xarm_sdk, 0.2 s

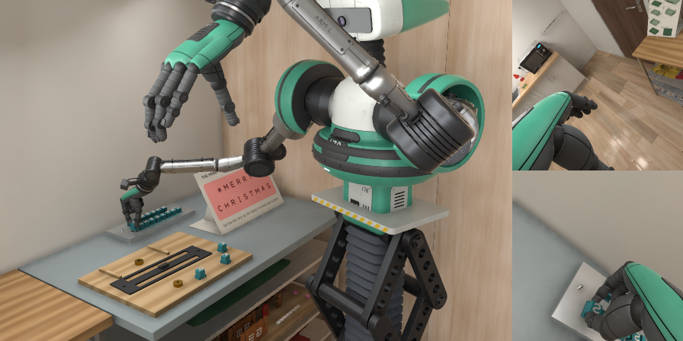R 340 -725 53, 0 0 -100, 35 -94 0, 5, tips 15 32 124, 16 60 126, 6 45 63, -10 43 56, -22 42 51. L 562 248 575, 0 0 -100, -100 0 0, 96, tips 15 12 123, 21 -106 124, 4 -106 125, -13 -107 122, -28 -104 102. Base. Camera 875 902 728, -51 -81 -29, -84 54 -3
right.set_servo_cartesian([340.0, -725.3, 53.2, -179.8, -0.2, 20.7])
right.set_gripper_position(46)
right.move_thumb(15.4, 32.3, 124.2)
right.move_index(15.6, 59.7, 125.5)
right.move_middle(6.2, 45.4, 62.9)
right.move_ring(-10.0, 43.3, 55.7)
right.move_little(-22.0, 41.9, 51.0)
left.set_servo_cartesian([561.9, 248.1, 574.5, 179.9, -0.2, -89.9])
left.set_gripper_position(850)
left.move_thumb(15.1, 12.0, 123.1)
left.move_index(21.1, -105.7, 124.2)
left.move_middle(4.0, -106.2, 125.3)
left.move_ring(-12.5, -106.9, 121.5)
left.move_little(-28.1, -104.4, 102.2)
base.move(0.0, 0.0, 0.0)

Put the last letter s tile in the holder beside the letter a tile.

right.set_servo_cartesian([338.6, -729.2, 49.9, -179.8, -0.2, 20.7])
right.set_gripper_position(0)
right.move_thumb(16.9, 49.1, 119.0)
right.move_index(18.8, 42.9, 119.3)
right.move_middle(6.1, 45.5, 63.0)
right.move_ring(-10.3, 42.8, 55.8)
right.move_little(-21.6, 41.9, 51.2)
left.set_servo_cartesian([561.8, 248.1, 574.6, 179.9, -0.2, -90.0])
